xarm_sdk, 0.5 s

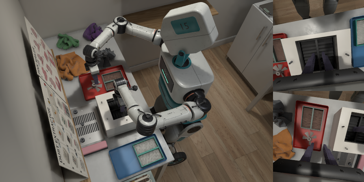R 526 -199 174, 0 0 -100, -9 100 0, 41. L 406 1 102, 0 0 -100, -9 100 0, 30. Base. Camera 541 709 1386, -17 -52 -84, -96 26 3
right.set_servo_cartesian([526.0, -199.0, 173.7, 179.9, -0.1, -174.8])
right.set_gripper_position(272)
left.set_servo_cartesian([405.6, 0.7, 102.4, 180.0, 0.0, -174.8])
left.set_gripper_position(200)
base.move(0.0, 0.0, 0.0)

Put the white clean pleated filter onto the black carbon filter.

right.set_servo_cartesian([525.9, -198.9, 173.9, 179.9, -0.1, -174.8])
left.set_servo_cartesian([398.5, 19.5, 160.1, 180.0, 0.0, -174.8])
